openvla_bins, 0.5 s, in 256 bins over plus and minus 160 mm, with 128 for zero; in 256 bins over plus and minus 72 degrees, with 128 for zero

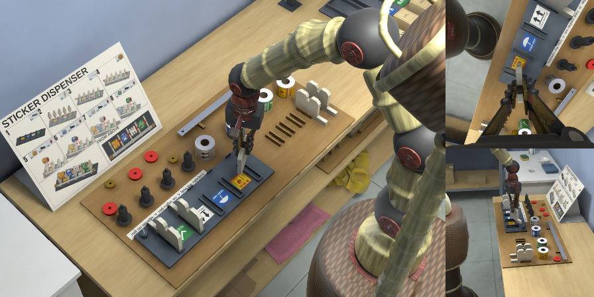R 58 -3 1716, 1 58 81, -96 -22 17, 11. Base. Camera 1492, -1 -62 -79

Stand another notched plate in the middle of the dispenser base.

87 166 98 129 89 79 1 128 128 128
